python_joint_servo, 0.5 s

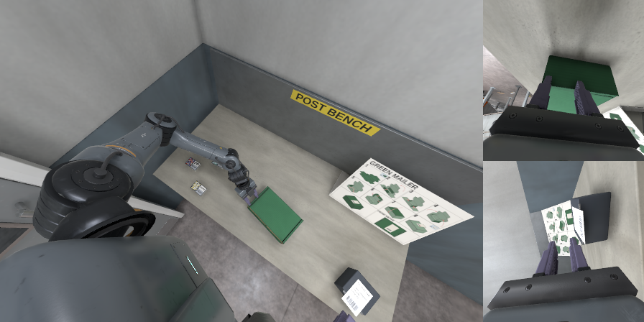R joints -7 49 -79 64 84 3 -15, 308 -457 125, 100 -5 -8, -8 1 -100, 26. L joints 37 48 -83 96 -37 -11 29, 344 129 90, 2 -51 -86, 100 4 0, 45. Torso joints 634. Base. Camera 199 45 943, 26 30 -92, 76 -65 0
right.servo_j([-0.130, 0.850, -1.380, 1.118, 1.463, 0.045, -0.261])
right.gripper.move(0.026)
left.servo_j([0.637, 0.832, -1.452, 1.683, -0.647, -0.186, 0.508])
left.gripper.move(0.045)
torso.move(0.634)
base.move(0.000, 0.000, 0.000)

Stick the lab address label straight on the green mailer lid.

right.servo_j([-0.169, 0.780, -1.274, 1.004, 1.451, 0.112, -0.222])
left.servo_j([0.635, 0.825, -1.458, 1.672, -0.652, -0.193, 0.508])
left.gripper.move(0.046)
